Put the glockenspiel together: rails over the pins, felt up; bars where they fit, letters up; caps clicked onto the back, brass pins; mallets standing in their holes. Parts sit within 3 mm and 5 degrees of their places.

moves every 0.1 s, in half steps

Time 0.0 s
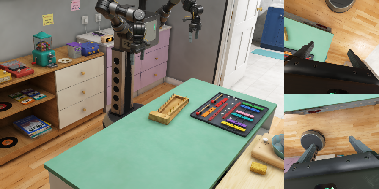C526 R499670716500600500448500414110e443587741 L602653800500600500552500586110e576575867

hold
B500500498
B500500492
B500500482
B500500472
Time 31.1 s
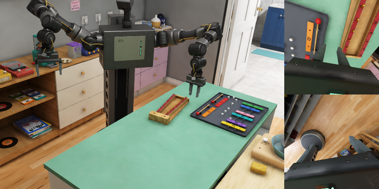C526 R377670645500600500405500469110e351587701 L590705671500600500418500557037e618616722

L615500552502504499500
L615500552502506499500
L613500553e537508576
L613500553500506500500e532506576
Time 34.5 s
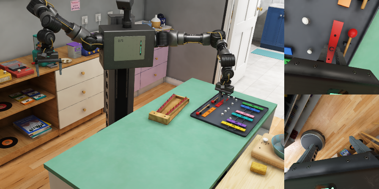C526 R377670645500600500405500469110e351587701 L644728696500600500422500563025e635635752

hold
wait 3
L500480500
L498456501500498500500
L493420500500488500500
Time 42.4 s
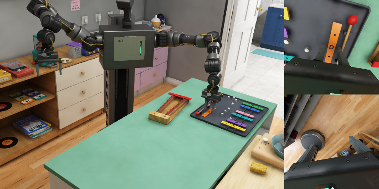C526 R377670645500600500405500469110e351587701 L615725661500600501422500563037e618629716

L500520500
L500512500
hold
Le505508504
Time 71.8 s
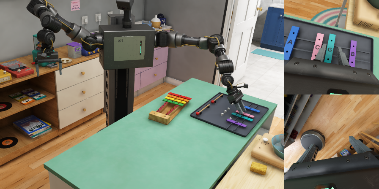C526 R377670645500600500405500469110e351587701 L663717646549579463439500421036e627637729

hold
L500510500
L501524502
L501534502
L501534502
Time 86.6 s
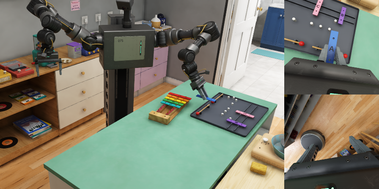C526 R377670645500600500405500469110e351587701 L605705664552579467447500415024e608612711

L378500485500496500500e367458408
L378500485502496499500e361466418
L377500483502496499500e363476431
L377500483500496500500e361476446
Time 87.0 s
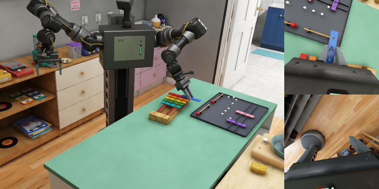C526 R377670645500600500405500469110e351586701 L582706661553579469449500414024e581605695

L380500484500496500500e365482458
L380500484e374492466
L385504485501498502500e395508473
L412524488
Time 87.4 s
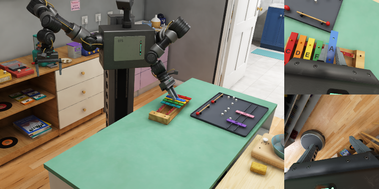C526 R376670645500600500405500469110e351587701 L558706658554579470451500413024e557604688

L442544492
L473548497
L490536499
L500520500
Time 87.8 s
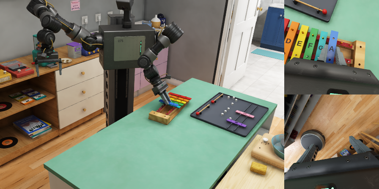C526 R377670645500600500405500469110e351587701 L551713657554579470451500413024e549611684

L501510502
hold
hold
hold
L500502500
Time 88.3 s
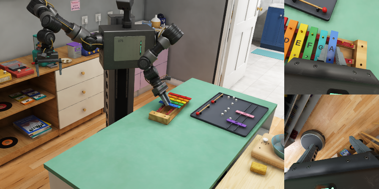C526 R377670645500600500405500469110e351587701 L551715657554579470451500413024e549612683

L500504500
L500506500
L500508500
L500510500
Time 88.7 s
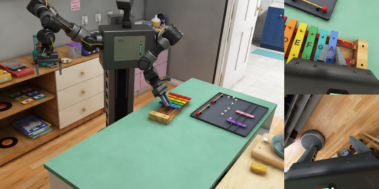C526 R376670645500600500405500469110e351587701 L551716657554579470451500413024e549613683

L500510500
L500512500
L500514500
L500514500
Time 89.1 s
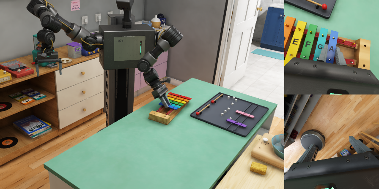C526 R376670645500600500405500469110e351587701 L551719657554579470451500413024e549615682

L500512500
hold
hold
L500502500500500500510
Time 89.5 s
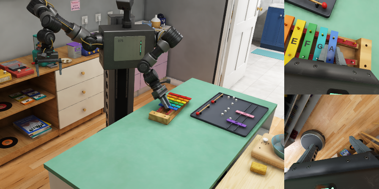C526 R376670645500600500405500469110e351587701 L551720657554579470451500413024e549617682

L500502500500500500503
hold
hold
hold
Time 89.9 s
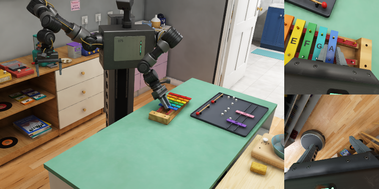C526 R377670645500600500405500469110e351587701 L551720657554579470451500413027e548617681

hold
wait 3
L500480500
L504458500500500500509
L524434493e526440525
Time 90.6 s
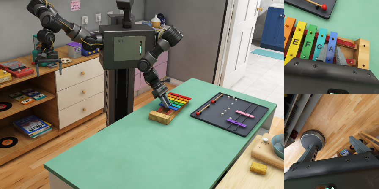C526 R377670645500600500405500469110e351587701 L551716656554579470451500413028e549614683

L548428487
L579444478500502500500
L603470471500504500500
L617490467500504500500
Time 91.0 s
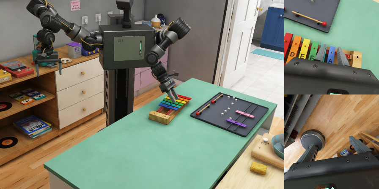C526 R376670645500600500405500469110e351587701 L564706653553579470450500413036e562605688

L619498466500506500500e599498531
L616500466500506500500e605512534
L616498466500506500500e612528539
L619500466498506501500e620544544
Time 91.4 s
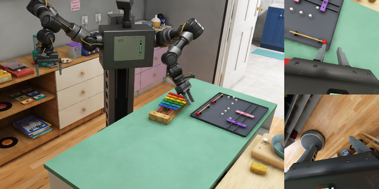C526 R376671645500600500405500469110e351587701 L586705646552579468447501415036e583607695

L621500465e613548548
L619500466497506499500e600550549
L619500466499506498500e589554550
L616500466499506498500e576552548
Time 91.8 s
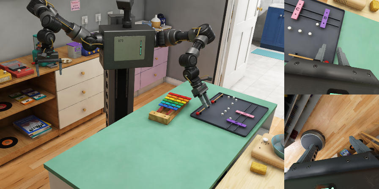C526 R377670645500600500405500469110e351587701 L610706639551579466444500417036e603616704

L616498466500506500500e564552544
L616500466498506501500e554552538
L616502466498506501500e539544528
L615506467
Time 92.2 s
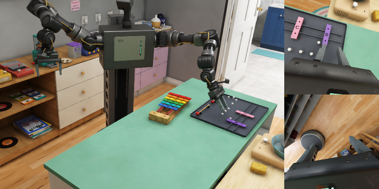C526 R377670645500600500405500469110e351587701 L632706633549579464441500419036e613626711

L606514467499504498500
L574536476
L539556484
L512554493
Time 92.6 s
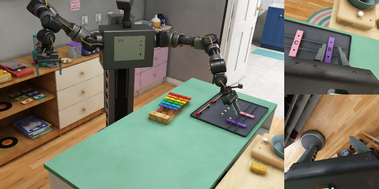C526 R377670645500600500405500469110e351587701 L649712628549579464440501420036e614633710

L501540497
L496520498
hold
L499502498
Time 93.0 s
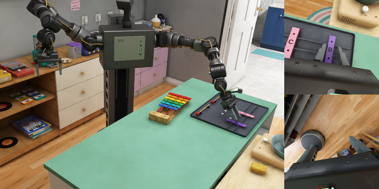C526 R377670645500600500405500469110e351587701 L649717628549579463440500420036e614637709

hold
hold
hold
L500512500
L501524502
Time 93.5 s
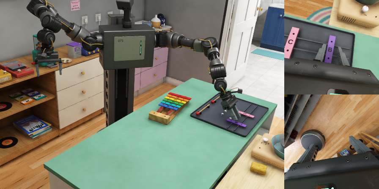C526 R377670645500600500405500469110e351587701 L649718628549579463440500420036e614637709

L501534502e504532502
L500534500
L500528500
L500518500
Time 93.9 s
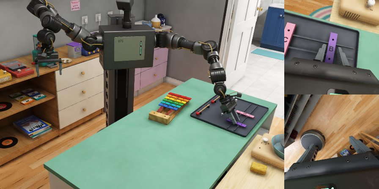C526 R377670645500600500405500469110e351587701 L649724628549579463440500420036e614643709

L500510500
hold
L500504500
hold
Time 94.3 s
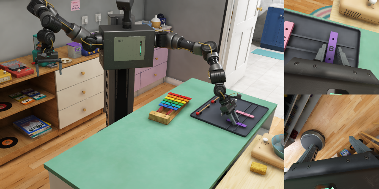C526 R377670645500600500405500469110e351587701 L649726628549579463440500420036e614644709

L500502500500500500464
hold
hold
hold
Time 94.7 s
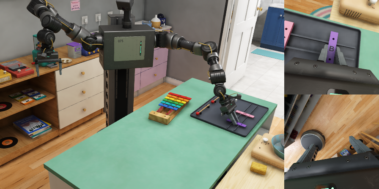C526 R377670645500600500405500469110e351587701 L649726628549579463440500420024e614644709

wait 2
L498480501
L498460501
L494428501
L484410504
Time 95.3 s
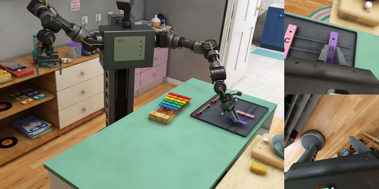C526 R377670645500600500405500469110e351587701 L648720628549579463440500420024e614640710

L457412509
L426432515500498500500
L401462520500496500500e489464493
L388484523500494500500e479474480
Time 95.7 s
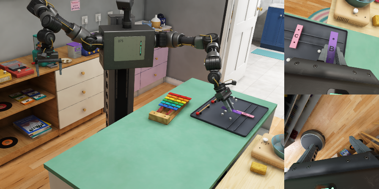C526 R377670645500600500405500469110e351587701 L636706631550578463441500420024e615630712

L384500523501494502500e470484469
L381502522501494502500e462486462
L381500522e446466455
L381500522502494499500e429450449
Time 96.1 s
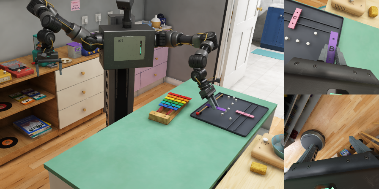C526 R377670645500600500405500469110e351587701 L614705635550579464443499418024e608626706

L380502525502494499500e413440444
L381502527503494501500e404444445
L381502527503494501500e399450449
L383502526501494502500e392456452
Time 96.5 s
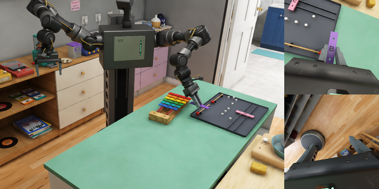C526 R376670645500600500405500469110e351586701 L592705639552579467446500416024e591615696

L383502526500494500500e389466455
L382500524e381466462
L382500524502494499500e382476466
L384500523e376472477
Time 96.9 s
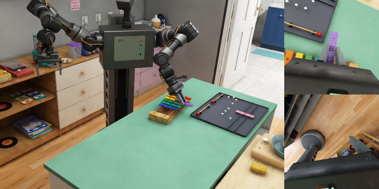C526 R377671645500600500405500469110e351587701 L569705644553578468449500414024e569609688

L387502524501496502500e383482482
L394508524500498500500
L420526518
L450546510
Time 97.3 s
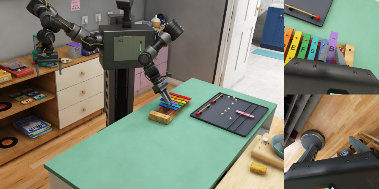C526 R376670645500600500405500469110e351586701 L549707648554578469451500413024e549608685

L479546503
L494536501501500502500
L500518500
L501508502
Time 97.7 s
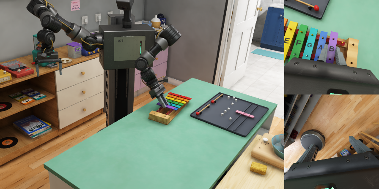C526 R377670645500600500405500469110e351587701 L546715649554579470451500413024e546614682

hold
hold
hold
L502502499
L502506499
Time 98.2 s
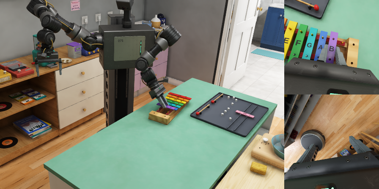C526 R376670645500600500405500469110e351587701 L546715649553579470451500413024e546614682

L502508499
L500508500
L500510500
L499512503
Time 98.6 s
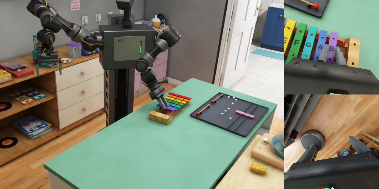C526 R376670645500600500405500469110e351587701 L546717649553579470451500413024e546616682

L501512502
L500512500
L499512498
L499512498
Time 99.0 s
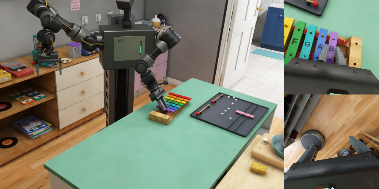C526 R377670645500600500405500469110e351587701 L546719649554579470451500413024e546618681

L500508500
hold
hold
L500502500500500500510
L500502500500500500503
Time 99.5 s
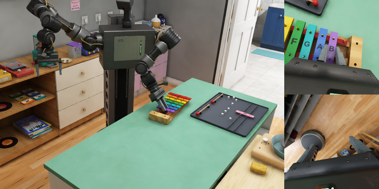C526 R376670645500600500405500469110e351587701 L546720649554579470451500413026e546619681

hold
hold
hold
hold
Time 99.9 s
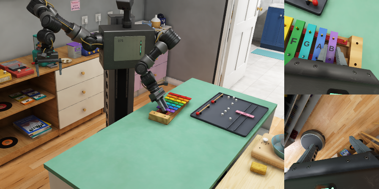C526 R377670645500600500405500469110e351587701 L546720649554579470451500413027e546619681

hold
hold
hold
hold
L500480500
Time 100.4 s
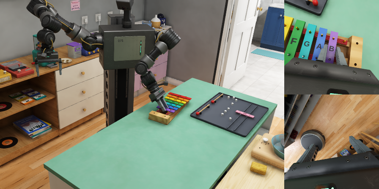C526 R377670645500600500405500469110e351587701 L546720649554579470451500413027e546619681

L503460501500500500509
L523434503e522440522
L549426504
L581442504500502500500
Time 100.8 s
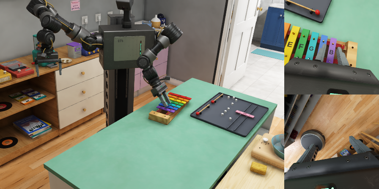C526 R376671645500600500405500469110e351587701 L550709649554579470451500413036e550610684

L605470506
L621490506500504500500
L622498508500504500500
L622498508500504500500e604492540
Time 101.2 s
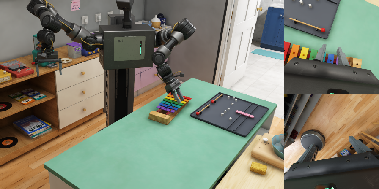C526 R377670645500600500405500469110e351587701 L572706650553579469449500414036e570605690

L621498509500504500500e605498546
L620498507500504500500e619514554
L621500506500504500500e624526563
L622502508500504500500e623536570
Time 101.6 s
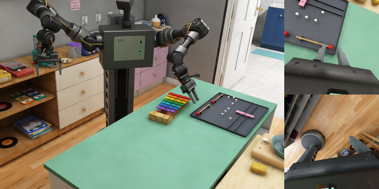C526 R376671645500600500405500469110e351587701 L595705651552579467447500415036e592607700

L622500508500504500500e618544577
L621500509499504498500e612550583
L622500508499506498500e602554589
L620500507e590558589
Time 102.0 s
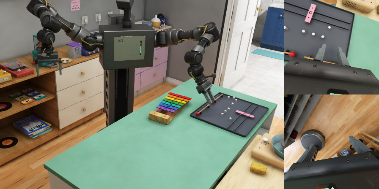C526 R377670645500600500405500469110e351587701 L618706653551579466444500417036e614616716

L620500507498504501500e576552588
L620500507498504501500e563552581
L621498506499506498500e550542575
L621498506499506498500e537532560
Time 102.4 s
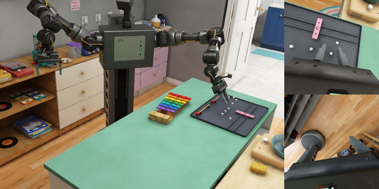C526 R377670645500600500405500469110e351587701 L642706654550579464442500419036e626626731

L621500506
L615508508498504501500
L607516506
L578536504e511542512
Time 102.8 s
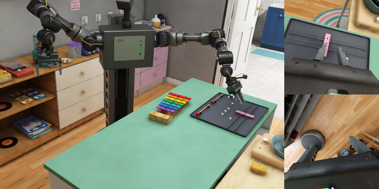C526 R377670645500600500405500469110e351587701 L665707656549579463440500420036e631631739

L542554501499502498500e506542499
L513554499e502534496
L501538497
L496520498
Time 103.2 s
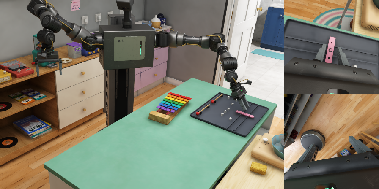C526 R377670645500600500405500469110e351587701 L670716656549579463439500420036e631637739

hold
L499504498
hold
hold
